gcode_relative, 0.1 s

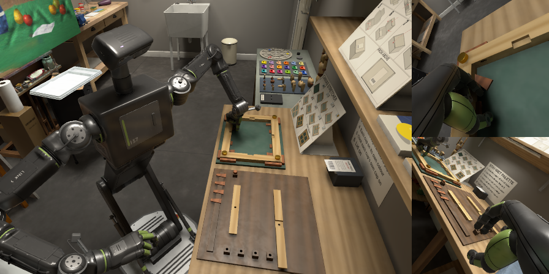R 382 -222 152, 8 50 -86, 14 85 51, 36, tips 15 22 124, 24 72 125, 6 72 125, -10 40 66, -22 39 59. L 56 598 27, 0 0 -100, 83 -56 0, 19, tips 15 -23 125, 15 -70 125, 6 -44 74, -10 -40 66, -22 -39 60. Base. Camera 840 -385 926, -57 54 -61, 70 71 -3

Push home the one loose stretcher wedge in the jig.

T1 G91 G1 X0.0 Y0.0 Z0.0 A0.0 B0.0 C0.0 S35.6
T2 G91 G1 X0.3 Y1.7 Z0.0
